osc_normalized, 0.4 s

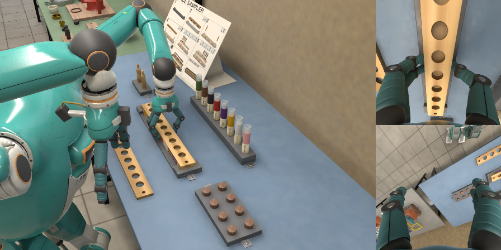R 328 -293 344, 0 0 -100, 0 100 0, 126, tips 0 -75 146, 12 74 147, -12 74 147. L 348 243 29, -1 -2 -100, 88 47 -2, 43, tips 0 30 145, 12 -31 146, -12 -31 146. Base. Camera 527 -860 856, -8 81 -58, 100 9 -1

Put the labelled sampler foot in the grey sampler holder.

[0.000, 0.000, 0.000, 0.000, 0.000, 0.000, -1.00, 0.000, 0.000, 0.000, 0.000, 0.000, 0.000, 0.000, 0.000, 0.000, -0.004, -0.001, -0.015, 0.005, -0.018, 0.001, 0.54, 0.000, 0.053, 0.035, 0.000, -0.044, 0.018, 0.000, -0.044, 0.019, 0.000, 0.000, 0.000]
